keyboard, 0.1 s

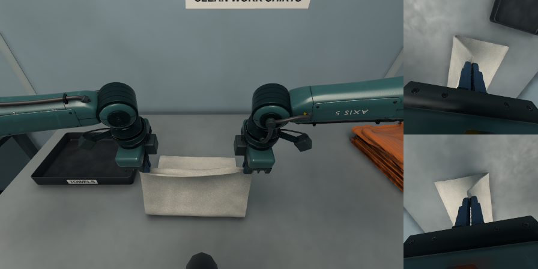R 116 385 329, 0 98 20, 0 20 -98, 5. L -142 385 332, 0 98 20, -1 -20 98, 3. Base. Head 0 40. Camera 1383, 0 64 77, 100 0 0

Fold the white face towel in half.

R> d1 f7 w9 L> a1 f6 w10 i1 z2
